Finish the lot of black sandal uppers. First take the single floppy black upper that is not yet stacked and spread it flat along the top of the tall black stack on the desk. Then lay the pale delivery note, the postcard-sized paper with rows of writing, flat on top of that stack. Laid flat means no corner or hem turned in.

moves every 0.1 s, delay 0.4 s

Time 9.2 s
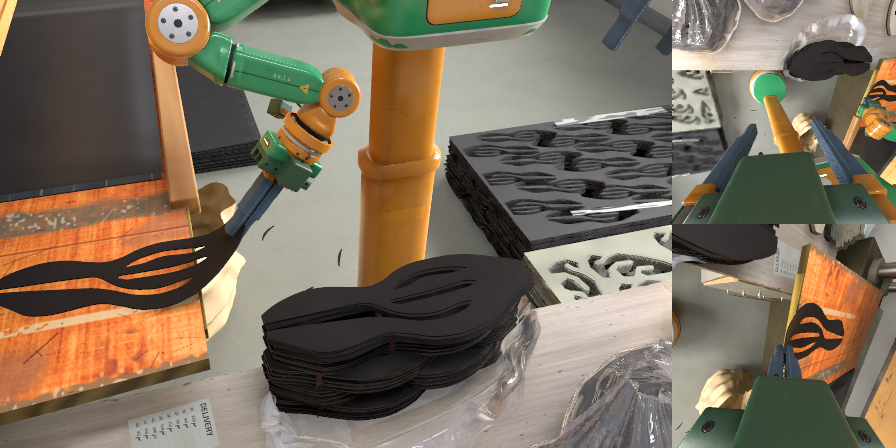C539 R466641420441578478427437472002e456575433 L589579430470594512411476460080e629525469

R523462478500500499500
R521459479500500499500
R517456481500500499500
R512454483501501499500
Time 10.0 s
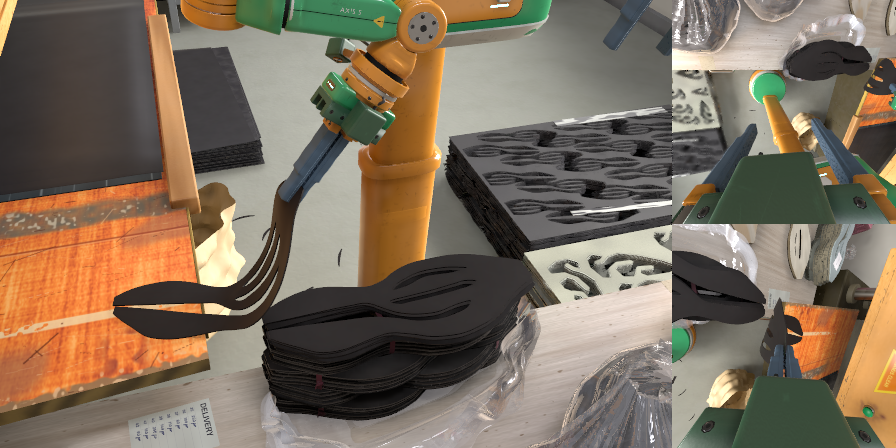C539 R489610399444581480425441471002e473552413 L589579430469594512411476460080e629525469

R495450492500501498500
R495450493500501498500
R496451493501501499500
R496454493501501499500
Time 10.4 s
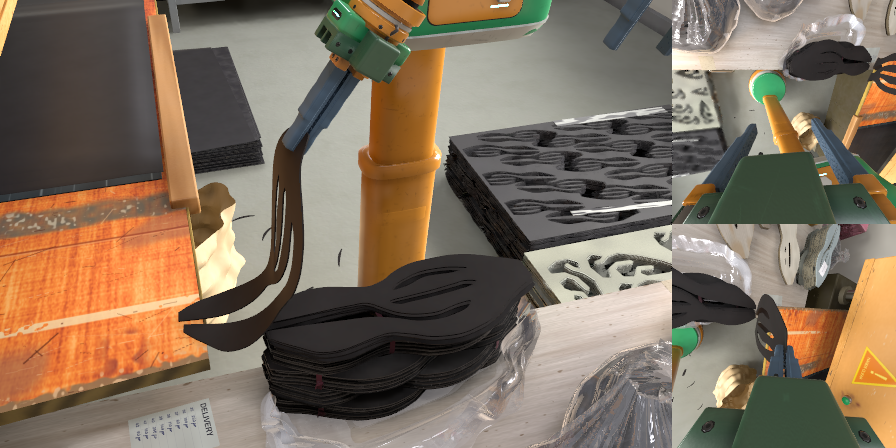C539 R491589393448584483422445471002e474536417 L589579430469594512411476460080e629525469

R497463494500500499500
R497473496499500499500
R498485499
R498495500
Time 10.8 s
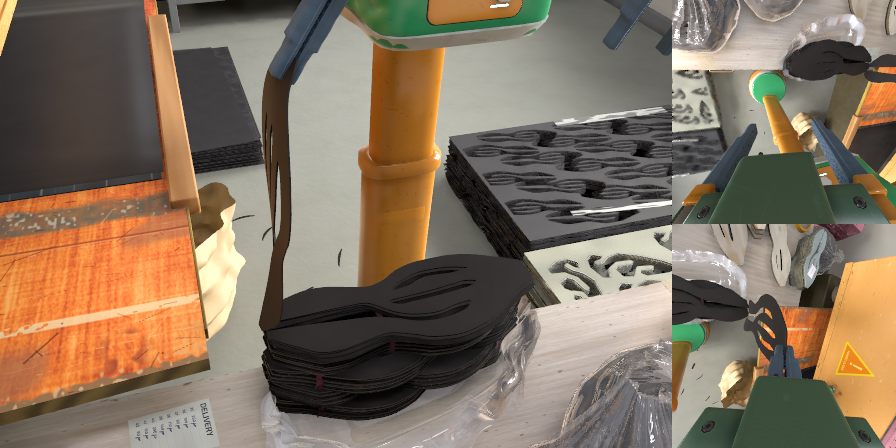C539 R489567389451586485419449471002e476521425 L589579430469594512411476460080e629525469

hold
hold
hold
hold
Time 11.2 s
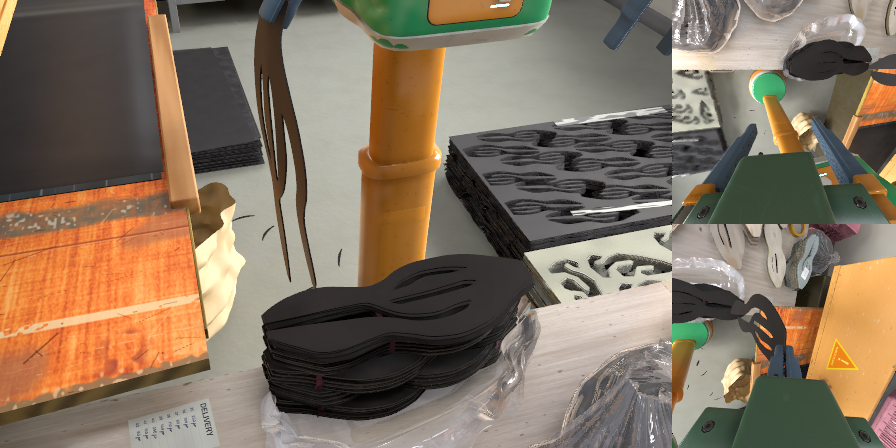C539 R488555387453587485418451471002e480515430 L589579430469594512411476460080e629525469

hold
hold
hold
hold
